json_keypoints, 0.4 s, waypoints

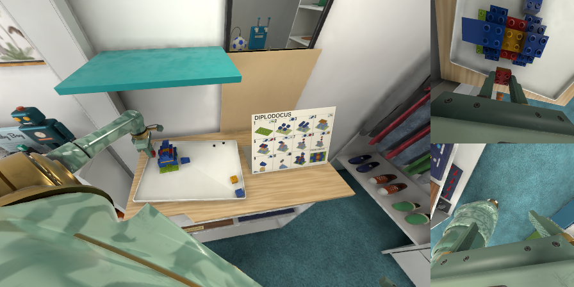R 246 -329 -4, 0 0 -100, 0 -100 0, 110. L 339 558 85, 1 0 -100, -74 -67 -1, 30. Base. Head 31 47. Camera 111 41 647, 58 35 -73, 51 -86 0
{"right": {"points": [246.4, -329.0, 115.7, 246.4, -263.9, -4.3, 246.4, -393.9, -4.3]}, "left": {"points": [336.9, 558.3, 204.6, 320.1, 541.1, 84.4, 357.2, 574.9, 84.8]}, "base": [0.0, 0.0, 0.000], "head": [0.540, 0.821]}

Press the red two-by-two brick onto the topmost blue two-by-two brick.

{"right": {"points": [246.5, -329.2, 115.7, 246.4, -264.1, -4.2, 246.4, -394.1, -4.3]}, "left": {"points": [358.3, 495.9, 263.9, 352.6, 487.9, 143.8, 367.3, 501.8, 143.9]}, "base": [0.0, -0.1, 0.000], "head": [0.538, 0.821]}
